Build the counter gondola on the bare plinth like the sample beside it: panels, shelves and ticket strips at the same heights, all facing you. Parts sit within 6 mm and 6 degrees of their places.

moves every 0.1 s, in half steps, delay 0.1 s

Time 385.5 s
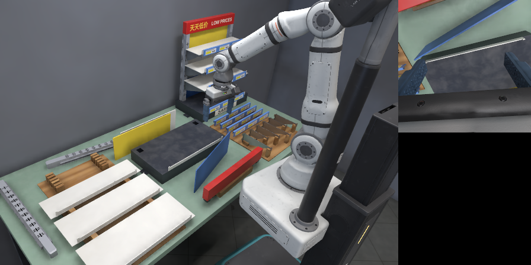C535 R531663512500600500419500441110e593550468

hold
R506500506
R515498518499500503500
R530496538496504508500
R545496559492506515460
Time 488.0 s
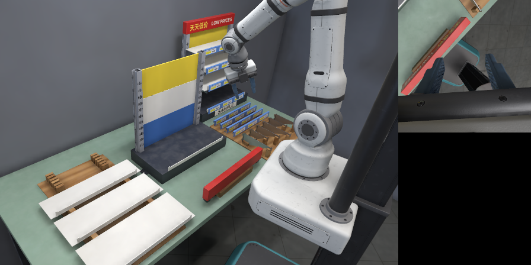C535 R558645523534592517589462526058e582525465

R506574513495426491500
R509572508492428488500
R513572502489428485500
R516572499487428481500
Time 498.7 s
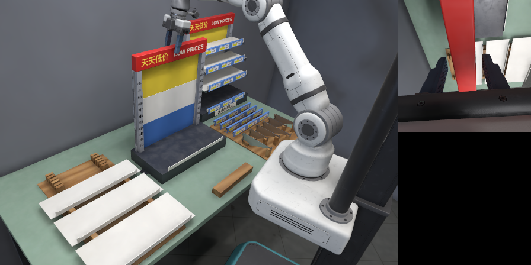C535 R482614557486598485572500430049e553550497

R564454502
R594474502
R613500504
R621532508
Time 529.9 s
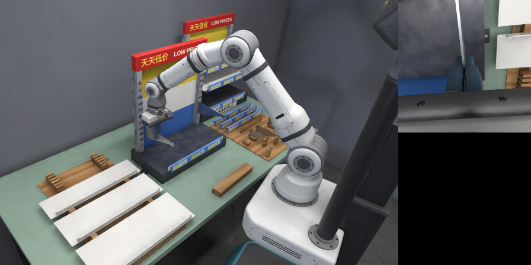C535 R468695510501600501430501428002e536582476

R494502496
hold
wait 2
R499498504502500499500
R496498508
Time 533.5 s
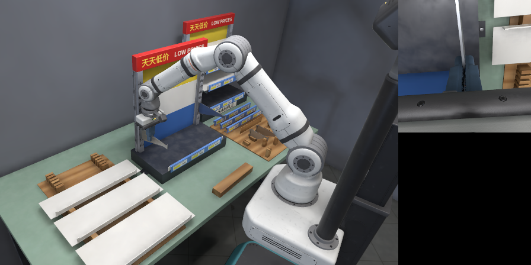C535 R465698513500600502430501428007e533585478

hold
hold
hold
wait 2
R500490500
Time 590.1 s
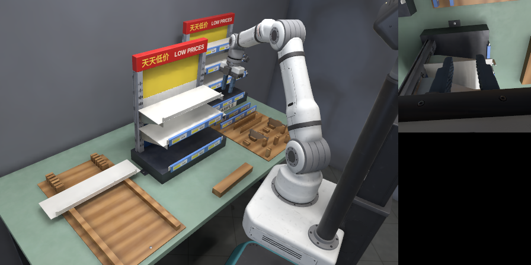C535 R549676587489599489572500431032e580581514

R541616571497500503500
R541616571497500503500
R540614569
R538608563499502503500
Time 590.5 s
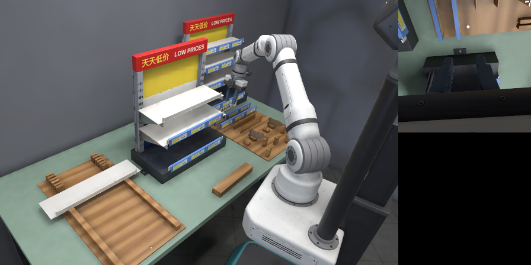C535 R558699601487598486572500431032e583601530

R534594556
R525570542
R518546528500500500500
R508522512
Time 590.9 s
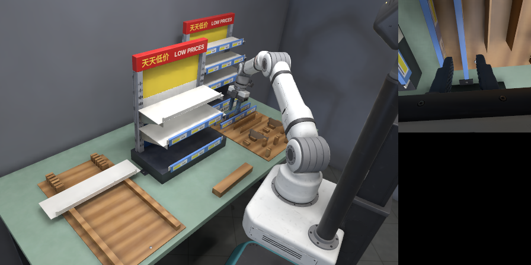C535 R564717611486598485571500430032e586618538

hold
hold
hold
hold
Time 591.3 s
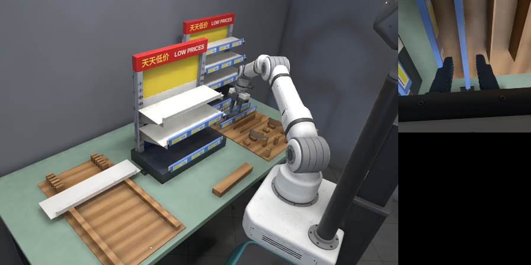C535 R565719612486598485572500430032e586619539

R507506508503500497500
R515514518506500494500
R527526529511500490500
R536534536514498487500
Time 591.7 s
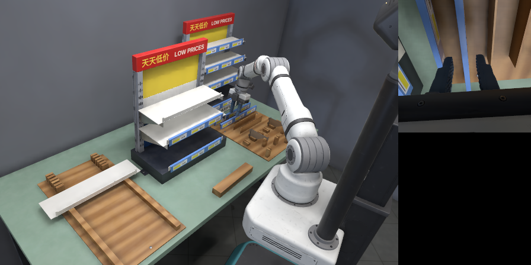C535 R568722615490599489571500430032e586621539

R539536540516498486500
R536534538514500487500
R527524529511500490500
R517516520508500493468
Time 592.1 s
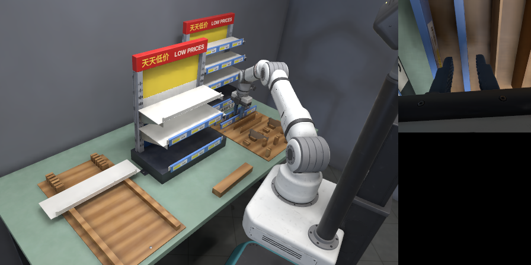C535 R575728622499600498572500431032e587627541

R508506510
R503502503
hold
hold
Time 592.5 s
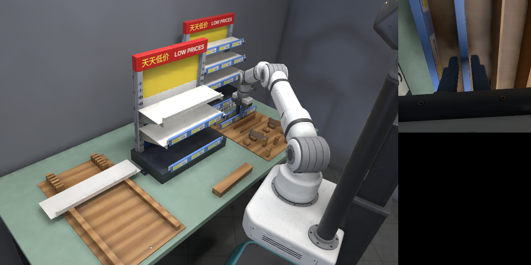C535 R576729624500600500572500431010e587628541

hold
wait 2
R500492500
R500484500
R500468500
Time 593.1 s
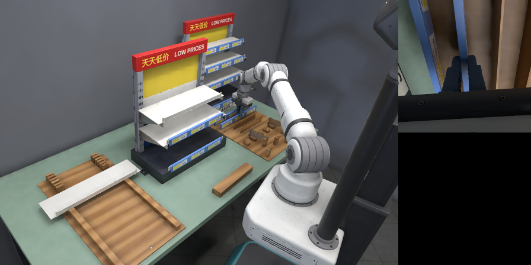C535 R576728624500600500572500431009e587627541

R500452500
R501424497
R500402494
R500378487
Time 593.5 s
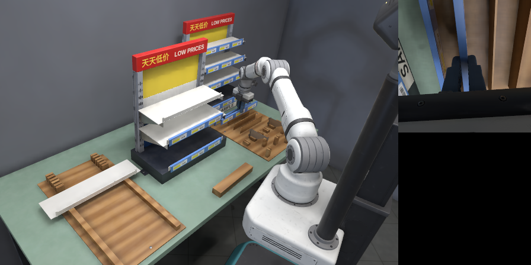C535 R576717623500600500572500431009e587617538

R498368482
R497360473
R494360464
R492362456
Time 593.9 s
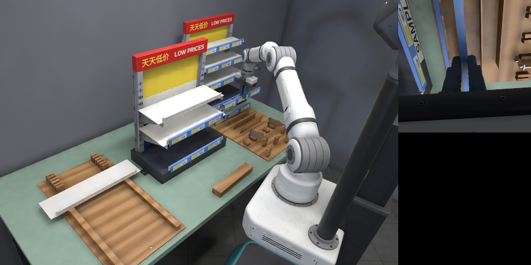C535 R575690619500600500572500431009e588600530

R487366449
R479372439
R470378430500500500500
R457394417
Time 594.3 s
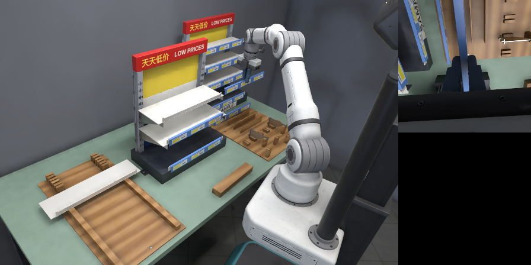C535 R572664609500600501572500431009e587582516

R446410409
R432432399
R424452393
R416474389
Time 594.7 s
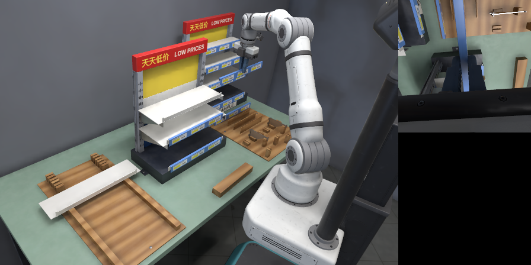C535 R560647590500600501572501430009e584568499

R410488391
R408502390
R406512390
R406520392501500502500
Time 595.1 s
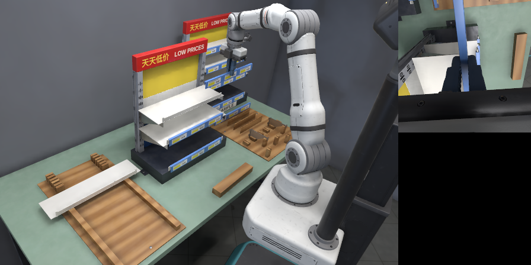C535 R542645568500600501572500430009e580561484

R405524395
R404528397
R406532399
R417532410
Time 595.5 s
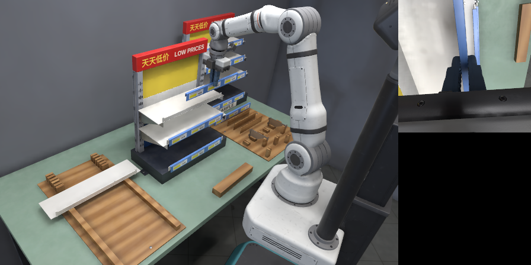C535 R523650547500600502572501430009e575559475

R431528426
R452522451
R469516470
hold
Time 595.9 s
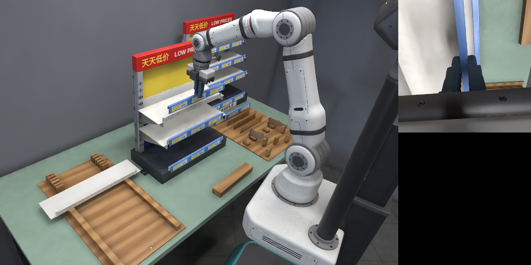C535 R510655533500600502572501430009e571559472

R497502497
R500498500
hold
hold
R500504500
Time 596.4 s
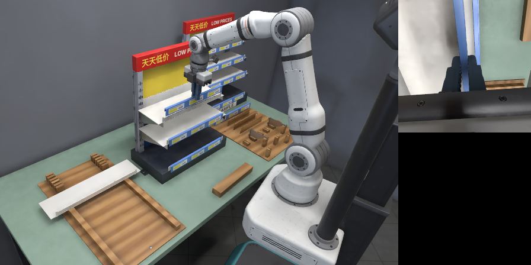C535 R509656532500600502572501431009e571559472

R501508502
R500514500
R500518500
R498520501
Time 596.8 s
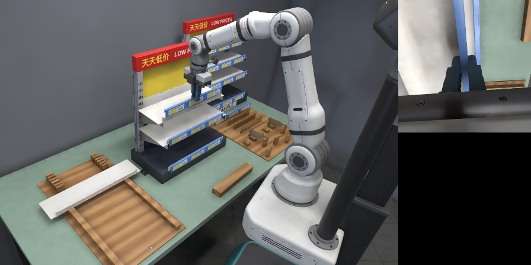C535 R509658533500600501572501431009e570560473

R496518506
R496518506
R495520504
R498522501
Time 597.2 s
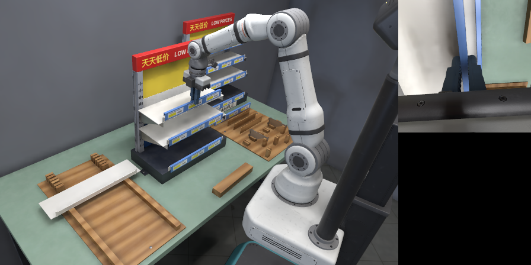C535 R508662533500600501572501431009e569561475

R500522500
R500518500
R502514499
hold
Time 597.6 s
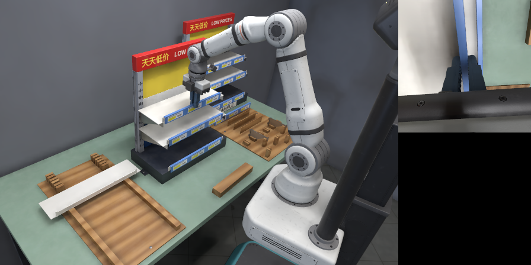C535 R508666533499600501572501431009e568562476

hold
hold
R500502500500500500521
hold
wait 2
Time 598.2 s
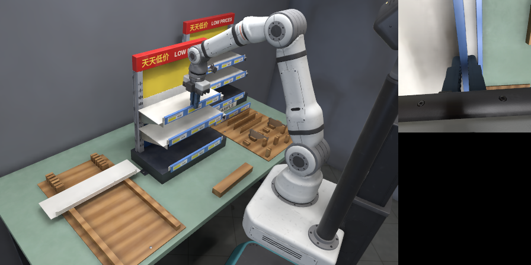C535 R508667533499600501572502430015e568562476

hold
R500498500
hold
hold
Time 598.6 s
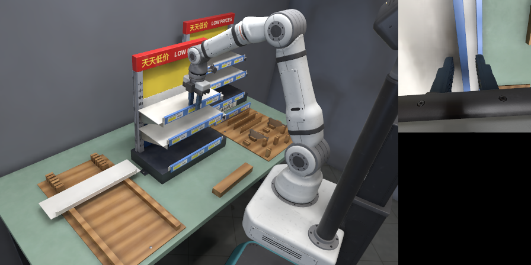C535 R508667533499600501572502430030e568562476

hold
R500490500
R503480501500502500500
R510466503
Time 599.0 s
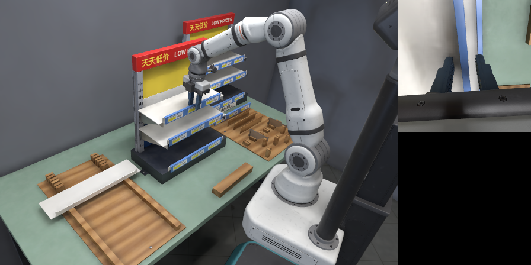C535 R508666533499600501572501430030e568561475

R522460507500504500505
R546456516500510500500
R572460526500518500500
R598476532500530500500
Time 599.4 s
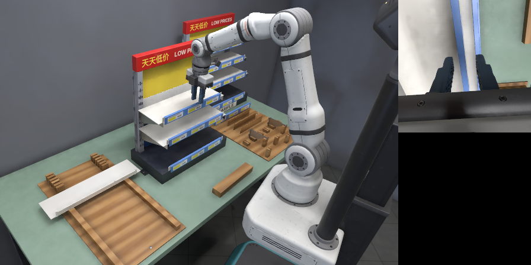C535 R514658536499600501568502427035e575559473

R610496539500542500500
R614520544499554498500
R612540544499558498500
R606560544499560498500
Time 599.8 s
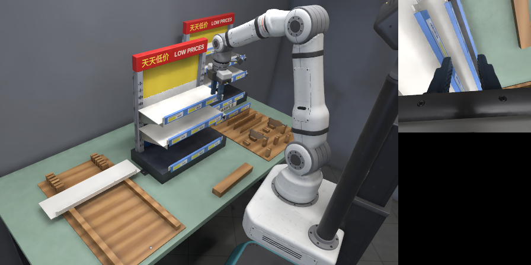C535 R536658543499600501542501409035e583557473

R599572542500562500500
R593582543500562500500
R588588542499562498500
R587590544499562498500
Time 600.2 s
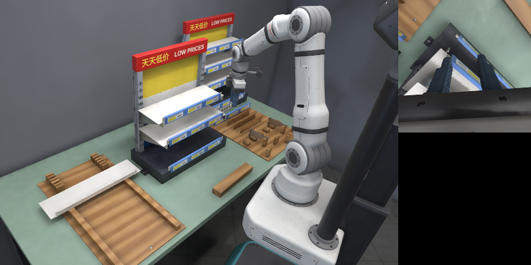C535 R556673552499600501501501400035e585560483

R585592545499562498500
R585590545500560500500
R585588545500558500500
R588586546500554500500
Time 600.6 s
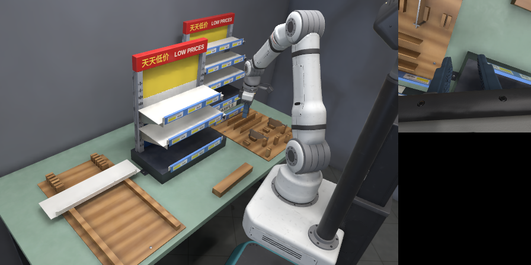C535 R574691560500600500459500409035e589567498

R587586544499548498500
R581580540501536497500
R571570535502524499500
R553552526502514499500
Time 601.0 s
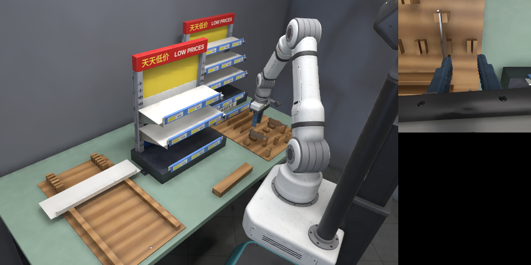C535 R591708569501600499433500425035e596577512

R536536518
R517518507500502500500
hold
hold
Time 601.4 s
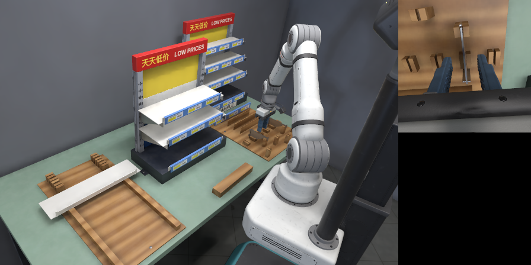C535 R597715571500600499430500429035e598581516

hold
R498508501
R501520502
R501536502
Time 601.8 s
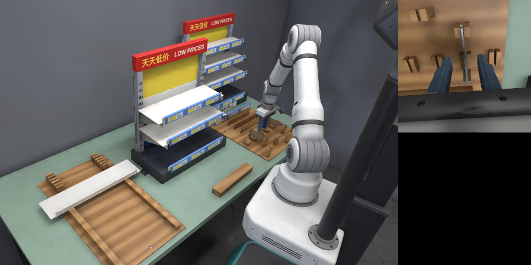C535 R597716571500600500430500428035e598582517

R500548500
R498550501
R500548500
R500536500
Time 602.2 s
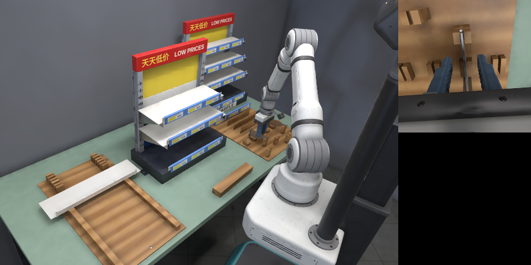C535 R597725572500600499430500428035e598588522

R502524499500500500465
R500510500
hold
hold
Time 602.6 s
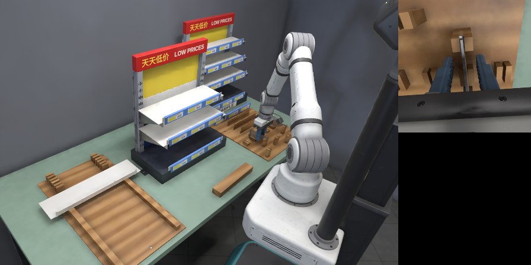C535 R597729572500600499430500428023e598590524

hold
hold
hold
hold
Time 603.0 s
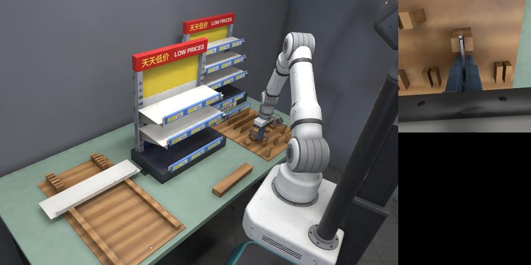C535 R597729572500600499430500428002e598590524

hold
R500494500
R500486500
R500472500
R500460500
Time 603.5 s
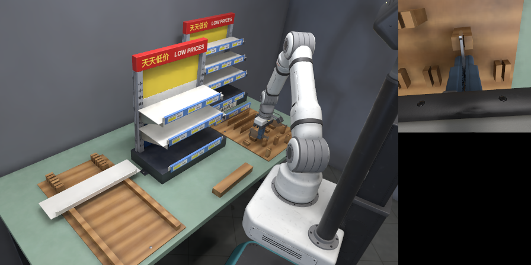C535 R597727572500600500430500428002e598588523

R494442500
R483426499
R465408501
R448398503
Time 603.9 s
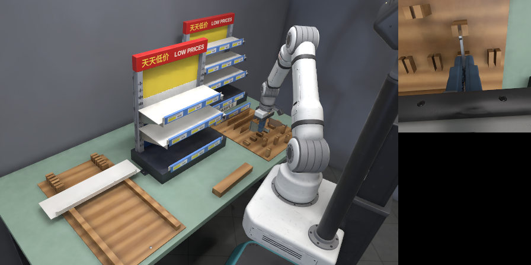C535 R594713572500600500430500428002e596580515

R436388503
R426386500
R422384499
R419384498
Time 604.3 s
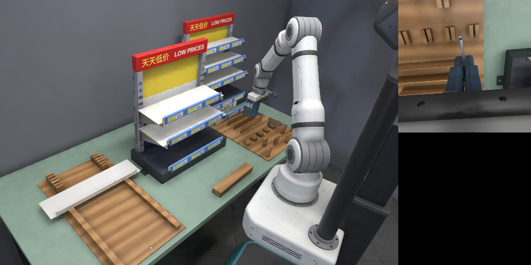C535 R579690572501600500430500428002e591570502

R419384498
R416386497
R412392496
R404400497
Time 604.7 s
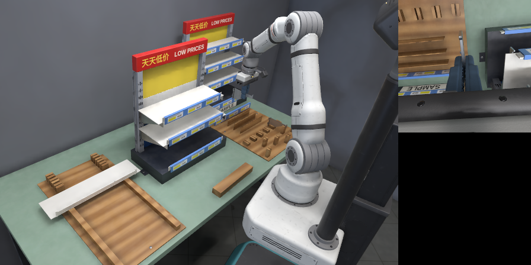C535 R563667572501600500430500429002e586565493

R394414500500500500500
R387432503
R390454506
R401472508
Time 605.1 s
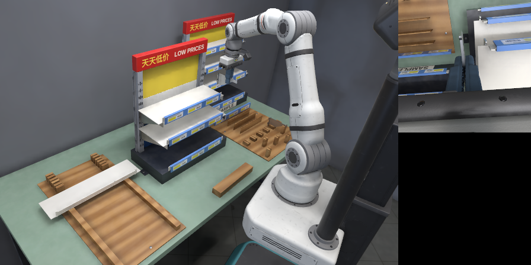C535 R541652573501600500430501429002e578566492

R429486509
R456496507
R480500505
hold
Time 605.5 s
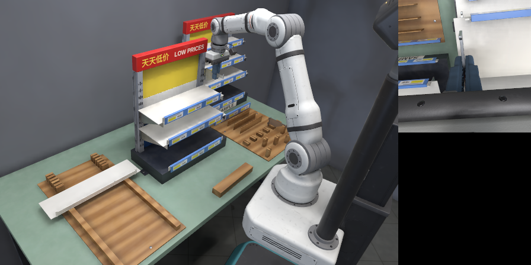C535 R530651574501600500430500429002e573569495

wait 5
R502500499
hold
hold
hold
R498498501
R495498504
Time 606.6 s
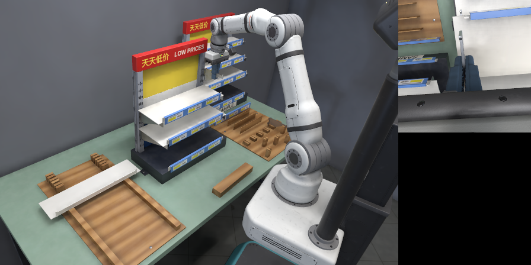C535 R530651574501600500430500429002e573569495

R492498507
R492500507
R492500507
R492500509
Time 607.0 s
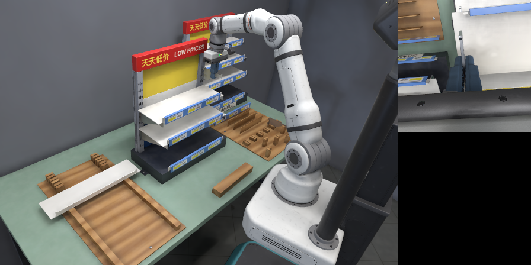C535 R529651575501600500430500429002e572570496

hold
R500498506
hold
R502500506
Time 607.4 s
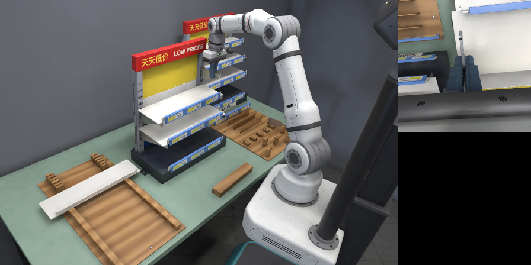C535 R528651577501600499430500428002e571571497

R500500506
R500500506
R499500504
R499500503
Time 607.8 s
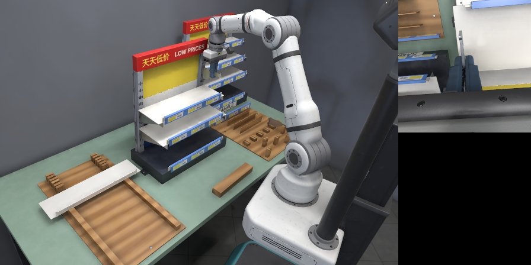C535 R528651577501600500430500428002e571571498

hold
hold
R500498500
hold
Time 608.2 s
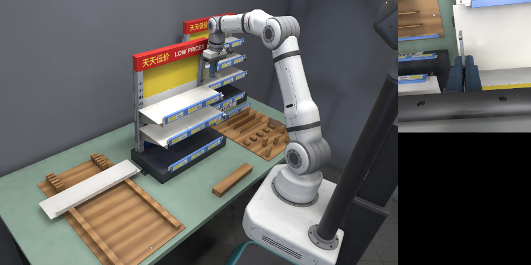C535 R528651578501600500430500428002e571571498

hold
R496498501
R493500504
R493504504
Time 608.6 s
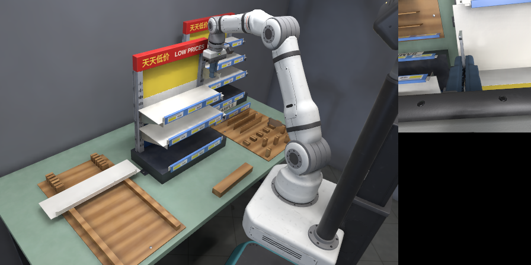C535 R527651578501600500430500429002e571572498

R497508503
R498512501
R500512500
R506508494
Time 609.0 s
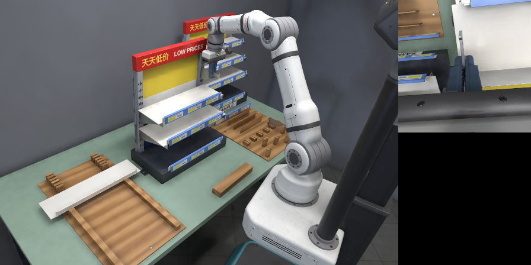C535 R527652578501600500430500429002e570572499

R511502490
hold
R507500496
hold
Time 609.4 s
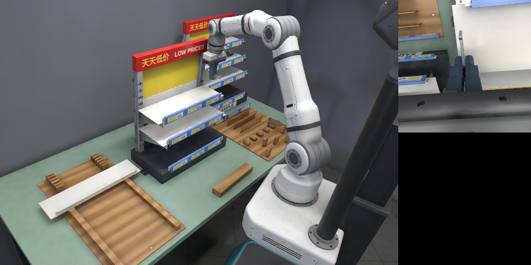C535 R528653577500600501430500428002e571571497

hold
R505500496497500499521
hold
hold
hold
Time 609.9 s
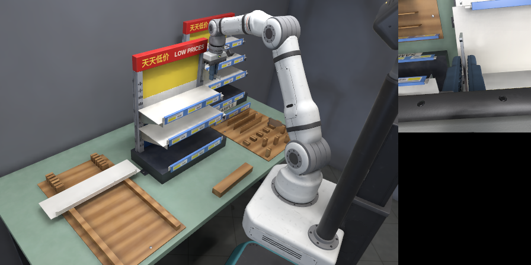C535 R528653577500600500430500428017e571571497

hold
hold
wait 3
R500490500
R502480499
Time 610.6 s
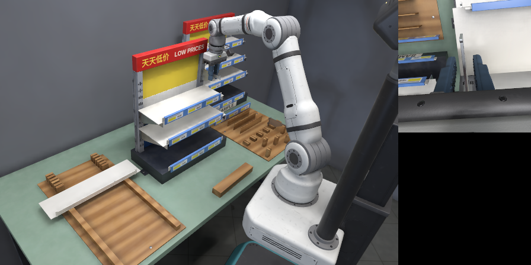C535 R528653577501600499430500428023e571571497

R504464501
R511452502500500500512
R530446513
R554450522
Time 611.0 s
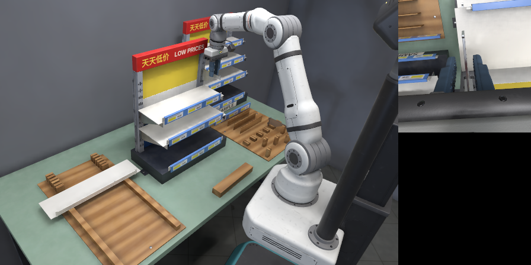C535 R530645577501600500430500428030e573570496

R581468534503500501500
R600490540503500503500
R610518545503500503500
R611544547503498503500
